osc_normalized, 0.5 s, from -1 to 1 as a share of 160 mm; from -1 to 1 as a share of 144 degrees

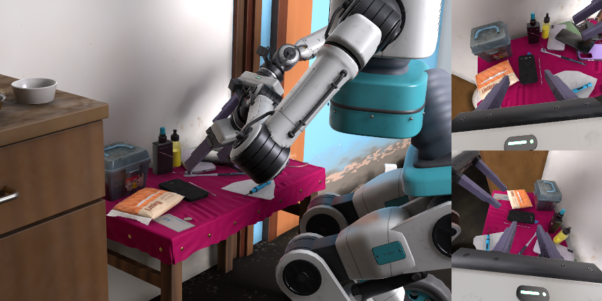R 438 -167 145, 43 69 -57, 85 -53 0, 50. L 426 21 110, 61 -37 -70, -52 -86 0, 90. Base. Camera -95 1618 706, 27 -91 -32, -96 -29 2

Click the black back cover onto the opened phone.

done
